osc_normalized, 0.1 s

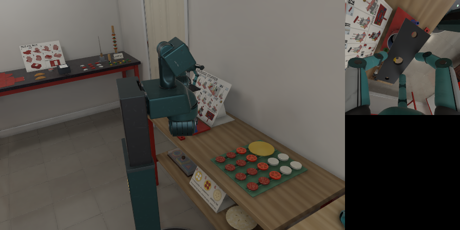R 272 562 288, -8 -2 -100, -96 -25 8, 70, tips 0 -47 152, 36 21 152, -36 21 152. Base. Camera -172 -958 906, 19 87 -46, 97 -24 -5

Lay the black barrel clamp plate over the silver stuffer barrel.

[-0.002, 0.001, -0.012, 0.000, 0.000, 0.000, 0.26, 0.000, 0.000, 0.000, 0.000, 0.000, 0.000, 0.000, 0.000, 0.000, 0.000, 0.000, 0.000]
